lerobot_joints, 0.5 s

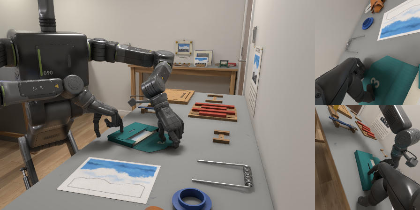R joints 79 24 -93 116 48 -51 33, 377 79 830, 9 7 -99, 38 92 10, 49, tips 15 3 124, 15 91 125, 6 44 75, -10 40 66, -21 39 59. L joints 82 46 -94 97 47 -61 55, 560 218 799, -4 13 -99, -99 12 5, 26, tips 16 -19 106, 16 -76 107, 6 -43 75, -10 -40 66, -21 -39 60. Torso joints 242. Base. Camera 1109 -300 1177, -73 62 -29, 64 77 0
{"right_j1.pos": 78.8, "right_j2.pos": 24.4, "right_j3.pos": -93.2, "right_j4.pos": 116.3, "right_j5.pos": 47.6, "right_j6.pos": -51.4, "right_j7.pos": 33.3, "right_grip.pos": 52, "right_thumb_x.pos": 14.7, "right_thumb_y.pos": 2.6, "right_thumb_z.pos": 124.2, "right_index_x.pos": 15.1, "right_index_y.pos": 90.7, "right_index_z.pos": 125.5, "right_middle_x.pos": 6.2, "right_middle_y.pos": 43.5, "right_middle_z.pos": 74.7, "right_ring_x.pos": -9.8, "right_ring_y.pos": 40.2, "right_ring_z.pos": 65.8, "right_little_x.pos": -21.0, "right_little_y.pos": 39.4, "right_little_z.pos": 59.3, "left_j1.pos": 82.4, "left_j2.pos": 45.7, "left_j3.pos": -93.9, "left_j4.pos": 97.1, "left_j5.pos": 47.4, "left_j6.pos": -61.5, "left_j7.pos": 54.6, "left_grip.pos": 27, "left_thumb_x.pos": 15.9, "left_thumb_y.pos": -19.1, "left_thumb_z.pos": 106.1, "left_index_x.pos": 16.1, "left_index_y.pos": -76.3, "left_index_z.pos": 107.4, "left_middle_x.pos": 6.3, "left_middle_y.pos": -43.5, "left_middle_z.pos": 74.7, "left_ring_x.pos": -10.4, "left_ring_y.pos": -40.3, "left_ring_z.pos": 66.2, "left_little_x.pos": -21.0, "left_little_y.pos": -39.0, "left_little_z.pos": 59.9, "t1.pos": 241.9, "forward.pos": 0.0, "left.pos": 0.0, "turn_left.pos": 0.0}

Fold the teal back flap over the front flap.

{"right_j1.pos": 78.7, "right_j2.pos": 23.5, "right_j3.pos": -94.2, "right_j4.pos": 114.9, "right_j5.pos": 48.5, "right_j6.pos": -52.5, "right_j7.pos": 32.9, "right_grip.pos": 47, "right_thumb_x.pos": 15.2, "right_thumb_y.pos": 3.0, "right_thumb_z.pos": 124.1, "right_index_x.pos": 16.4, "right_index_y.pos": 83.7, "right_index_z.pos": 126.4, "right_middle_x.pos": 6.2, "right_middle_y.pos": 43.6, "right_middle_z.pos": 75.0, "right_ring_x.pos": -9.8, "right_ring_y.pos": 39.5, "right_ring_z.pos": 65.7, "right_little_x.pos": -20.7, "right_little_y.pos": 39.4, "right_little_z.pos": 59.3, "left_j1.pos": 77.5, "left_j2.pos": 49.8, "left_j3.pos": -93.1, "left_j4.pos": 105.7, "left_j5.pos": 29.1, "left_j6.pos": -59.0, "left_j7.pos": 66.7, "left_grip.pos": 21, "left_thumb_x.pos": 16.1, "left_thumb_y.pos": -23.5, "left_thumb_z.pos": 105.9, "left_index_x.pos": 16.8, "left_index_y.pos": -71.6, "left_index_z.pos": 106.2, "left_middle_x.pos": 6.3, "left_middle_y.pos": -43.5, "left_middle_z.pos": 71.7, "left_ring_x.pos": -10.4, "left_ring_y.pos": -40.3, "left_ring_z.pos": 63.2, "left_little_x.pos": -21.0, "left_little_y.pos": -39.0, "left_little_z.pos": 56.9, "t1.pos": 241.3, "forward.pos": 0.0, "left.pos": -0.1, "turn_left.pos": 0.0}
